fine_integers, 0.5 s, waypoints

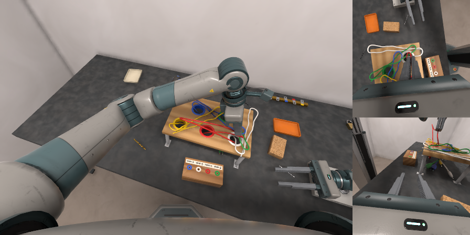R 302 -424 80, 14 94 -31, 99 -14 0, 45. L 429 -237 229, -11 -33 -94, -95 31 0, 4. Base. Head 0 54. Camera 127 -5 744, 58 0 -82, 0 -100 0
30158,-42388,7997,-15611,-13468,-11280,4514,42896,-23744,22926,16616,-22972,3018,412,0,0,0,5,9504

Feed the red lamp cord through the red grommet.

30190,-42292,8012,-15620,-13473,-11276,4514,44957,-17005,20598,16680,-23005,2923,0,-4,-11,-1,4,9480
